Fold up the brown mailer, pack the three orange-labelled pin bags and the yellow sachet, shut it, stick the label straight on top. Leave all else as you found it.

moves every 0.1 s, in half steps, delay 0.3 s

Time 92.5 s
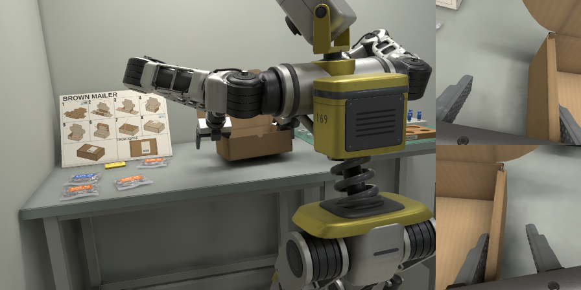C513 R556580605481583552584487552044e629500570 L489579585482574565598505522086e450508505

R504508500
hold
hold
R501506502499506498496 L506508503492496502500
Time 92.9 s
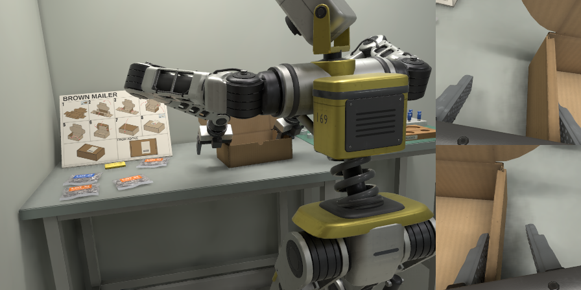C513 R556584604480582553585487552044e629503571 L489582586482573566598505521086e450510506

R496506502498514496500 L518510508486494503482
R492506502496518497500 L527512512484494504500
R492506502495518496494e464498501 L525512512482494505482
R492506502495518496500 L522510511482494505500
R493504504498518496500 L517510511484494504482
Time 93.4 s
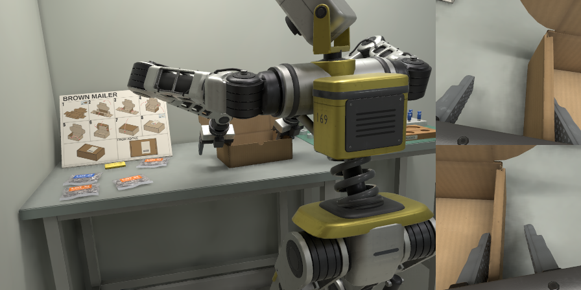C513 R555585605485583554588486546040e625503571 L491583587479577561597508524068e455509513

R497504504497518495500 L511510508484494504500
R500502504497518495500 L502508504485494506500
R507502505 L493504499490496503500
R516502505500504500500 L485502497e497492495
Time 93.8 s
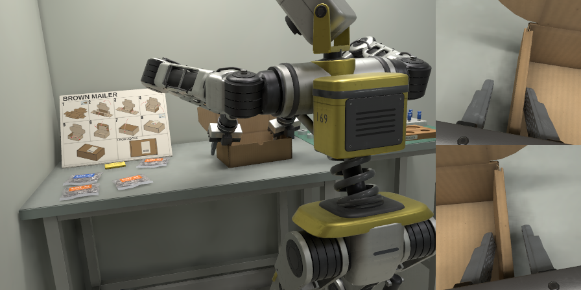C513 R554586606495585553593484534034e619504572 L496585589474583549595515527034e461508521

R514500504
R506502503 L495502498
R505512504 L495512498
R504526503 L495524498
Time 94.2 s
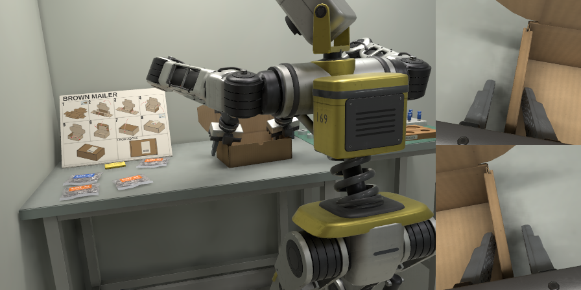C513 R556586606499586552595484528035e619504572 L494586589471585544594518528034e462507522

R505536502 L493536499
R505544502 L493544499
R505542502 L493544499
R505540502
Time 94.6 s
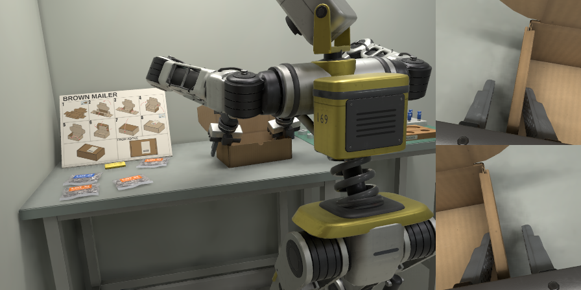C513 R556587606499585552595484527034e619506572 L495587589472585545595517528034e462508522

hold
hold
hold
hold
